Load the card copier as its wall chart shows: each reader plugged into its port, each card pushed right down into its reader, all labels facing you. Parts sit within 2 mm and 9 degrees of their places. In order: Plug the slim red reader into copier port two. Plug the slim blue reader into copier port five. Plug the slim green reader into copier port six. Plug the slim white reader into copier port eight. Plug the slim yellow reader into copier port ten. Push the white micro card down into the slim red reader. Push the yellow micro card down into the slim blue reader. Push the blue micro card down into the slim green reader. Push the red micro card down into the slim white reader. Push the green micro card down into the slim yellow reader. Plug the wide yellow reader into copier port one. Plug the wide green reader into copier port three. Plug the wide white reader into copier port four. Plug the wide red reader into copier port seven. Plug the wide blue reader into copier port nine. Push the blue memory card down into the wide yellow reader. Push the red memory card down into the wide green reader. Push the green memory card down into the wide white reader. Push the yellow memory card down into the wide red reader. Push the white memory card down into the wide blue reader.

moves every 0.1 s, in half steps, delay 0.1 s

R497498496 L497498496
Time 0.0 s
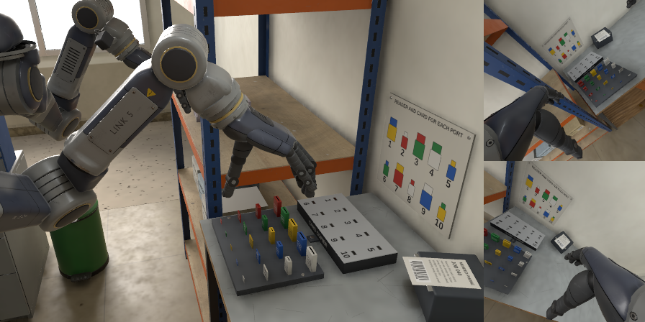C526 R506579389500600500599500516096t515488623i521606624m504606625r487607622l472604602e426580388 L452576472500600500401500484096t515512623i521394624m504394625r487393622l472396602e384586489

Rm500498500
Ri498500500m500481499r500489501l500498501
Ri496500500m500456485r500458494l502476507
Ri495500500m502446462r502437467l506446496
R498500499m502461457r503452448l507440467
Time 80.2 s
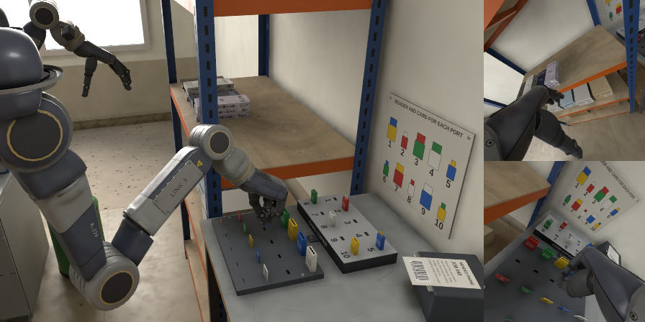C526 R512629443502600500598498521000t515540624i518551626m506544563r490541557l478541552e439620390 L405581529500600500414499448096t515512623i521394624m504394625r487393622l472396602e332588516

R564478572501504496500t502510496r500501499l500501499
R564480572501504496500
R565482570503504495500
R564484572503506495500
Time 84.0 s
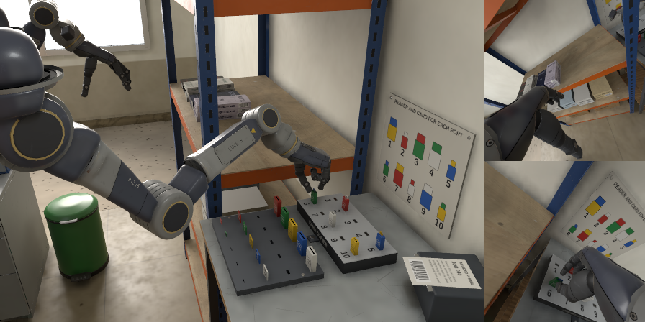C526 R542629476513599502598487516007t516533624i516564625m506544568r490541560l478540554e459604413 L405581529500600499414499448096t515512623i521394624m504394625r487393622l472396602e332588516

R493478492m500500502r500500502l500500502
R483476486r500500502
R459486472502498502500m500500502r500500502
R437498461499496504500m500500502r500500502l501500502
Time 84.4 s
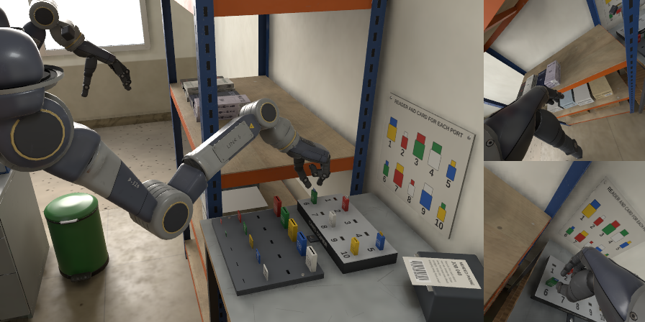C526 R540625474514599502598486516005t515533624i515561625m506544571r490541563l478539558e459605413 L405581529500600499414499448096t515512623i521394624m504394625r487393622l472396602e332588516

R419506458499496506500m500500502r500500502
R409512459498496508500m500500502
R403516464498496508500
R402518470498496508500
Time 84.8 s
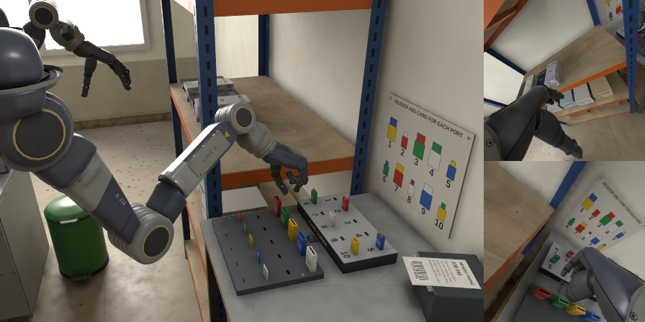C526 R523626466510600502598490519005t515533624i515561625m506544573r490541565l479539560e449613405 L405581529500600499414499448096t515512623i521394624m504394625r487393622l472396602e332588516

R401520474498496508500
R400522478498496508500
R399524484498494508500
R404528489498494508500
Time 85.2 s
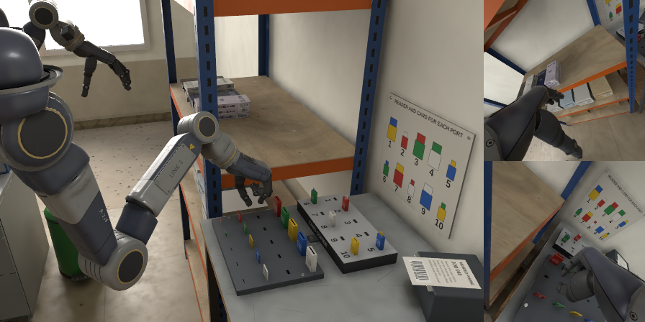C526 R501631461505600501597495522005t515533624i515561625m506544574r490541565l479539560e438619395 L405581529500600499414499448096t515512623i521394624m504394625r487393622l472396602e332588516

R425534496
R451536501499498504500
R477532501499500504500
R492526498
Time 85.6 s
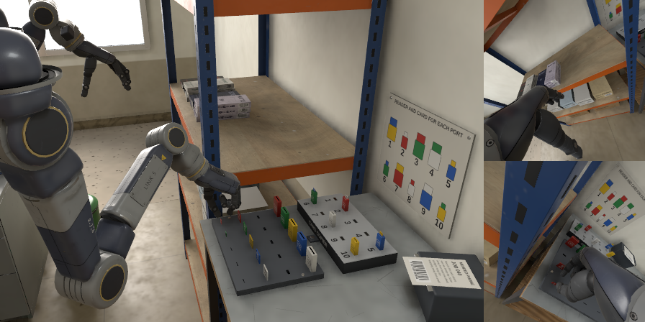C526 R485638460501600501597499525005t515533624i515561625m506544574r490541565l479539560e432622388 L405581529500600499414499448096t515512623i521394624m504394625r487393622l472396602e332588516

R498516500
R500508498
hold
hold
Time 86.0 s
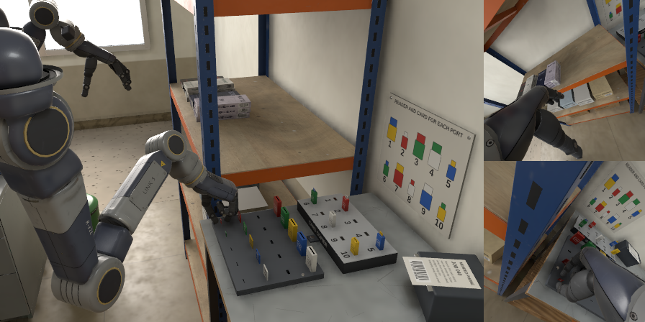C526 R484642461500600500597500525005t515533624i515561625m506544574r490541565l479539560e431622386 L405581529500600499414499448096t515512623i521394624m504394625r487393622l472396602e332588516

R498500498
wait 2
Rt500504500i500496500
hold
Rt500504500i501495500
Rt500504500i501495500
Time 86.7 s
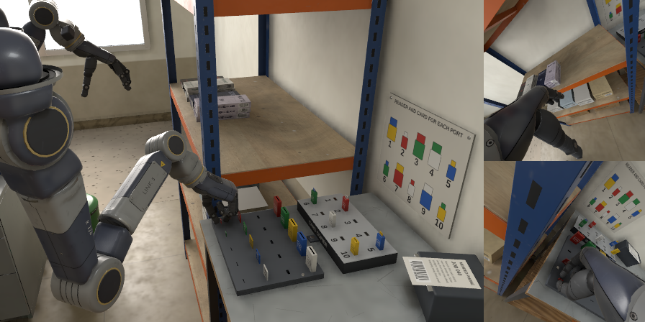C526 R484642461500600500597500525000t515536624i516558626m506544574r490541565l479539560e431622386 L405581529500600499414499448096t515512623i521394624m504394625r487393622l472396602e332588516

Rt500504500i501495500
Rt500504500i501494499
R498498498t500504500
R498492498t500502499
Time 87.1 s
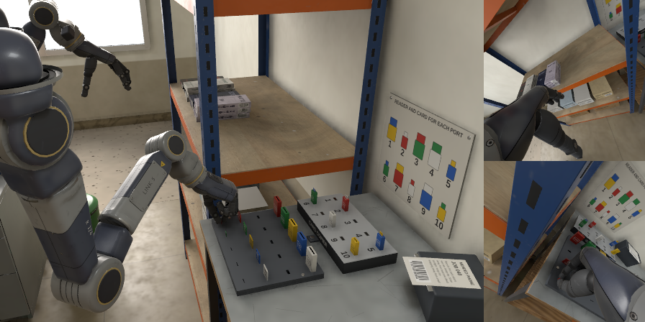C526 R484642461500600500597500525000t515540625i517553626m506544574r490541565l479539560e431622386 L405581529500600499414499448096t515512623i521394624m504394625r487393622l472396602e332588516

R503482497t501506497i501493497m500500499r500500499l500500498
R509472496t501510496i502489496m500500497r500500497
R526468493l501500497
R547468490500502498500m500500497r500500497
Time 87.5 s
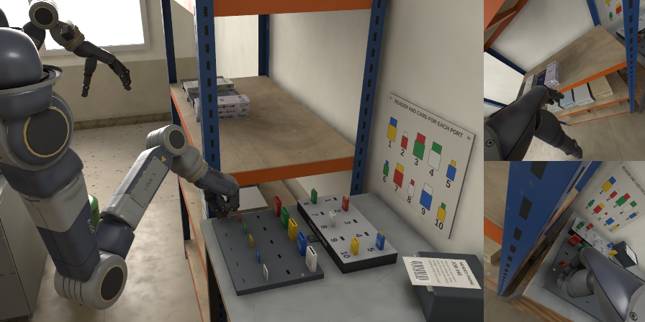C526 R485637460500600500597500525000t515541624i517552625m506544572r490541563l479539558e432622388 L405581529500600499414499448096t515512623i521394624m504394625r487393622l472396602e332588516

R566470488500504498500m500500497r500500497l501500498
R579470487501504496500m500500497l500500498
R587472484501504496500m500500497r499500497l500500498
R587474484501504496500
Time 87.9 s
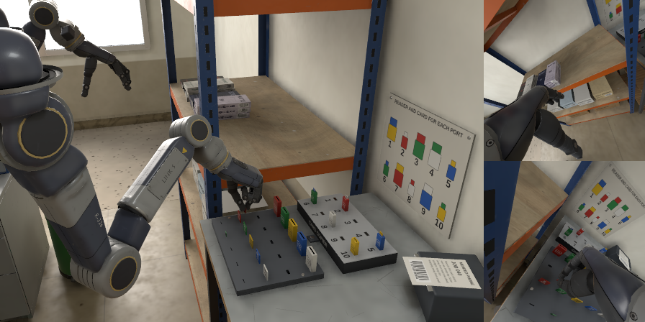C526 R501631458502600500597498522000t515541624i518552625m506544568r491540560l479539555e437620393 L405581529500600499414499448096t515512623i521394624m504394625r487393622l472396602e332588516

R587474484501506496500m500500497r500501497l500501498
R587476484501506496500
R589478485501504494500t502510496m500500497r500501498l500501498
R589480485501504494500
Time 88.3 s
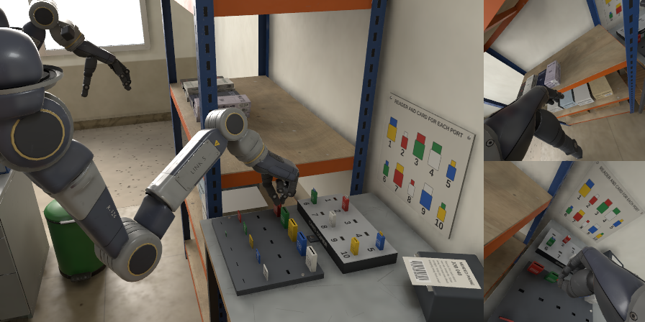C526 R524625455505600500598495519000t515541624i518552625m506544564r490541557l479540552e448615401 L405581529500600499414499448096t515512623i521394624m504394625r487393622l472396602e332588516

R588482483501506494500
R588484483501506494500m500501499r500501499l500501499
R579494485503504497500
R562506489
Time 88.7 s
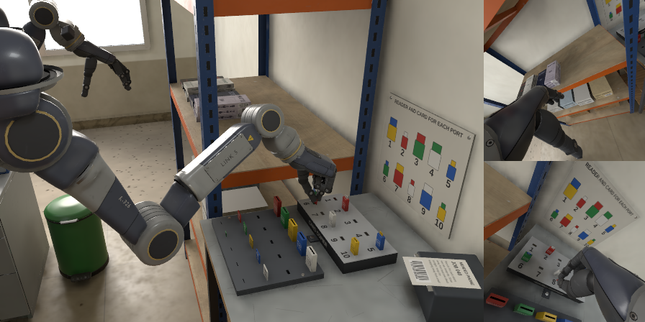C526 R541622452508600501599492515000t515541623i518552625m506545563r490542556l478541551e456611404 L405581529500600499414499448096t515512623i521394624m504394625r487393622l472396602e332588516

R539514492500502498500
R517518496
R505516497
R499510496
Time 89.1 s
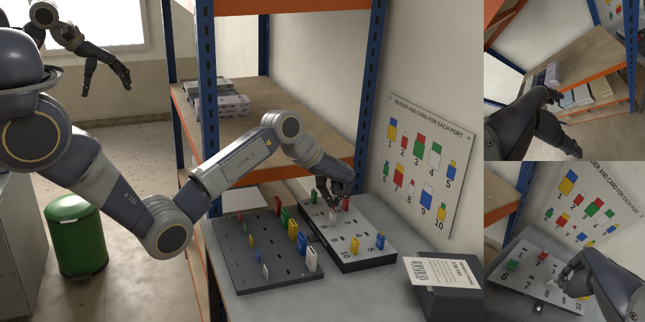C526 R549626451508600501599492514000t515541623i518552625m506545562r490542556l478542551e460608405 L405581529500600499414499448096t515512623i521394624m504394625r487393622l472396602e332588516

R498506498
R498502498
hold
hold
hold
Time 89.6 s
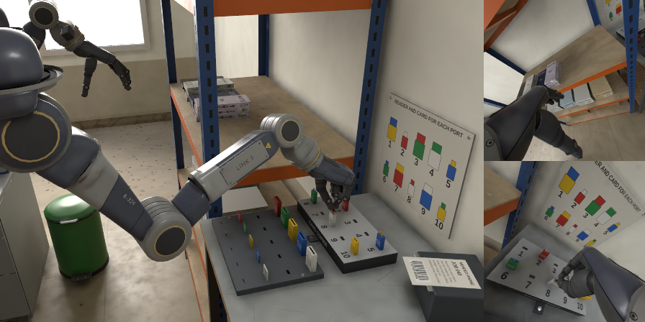C526 R549627451508600501599492514000t515541623i518552625m506545562r490542556l478542551e459609404 L405581529500600499414499448096t515512623i521394624m504394625r487393622l472396602e332588516

hold
R498500498503502495500
R497502495506504491500
R497506495
R498508498
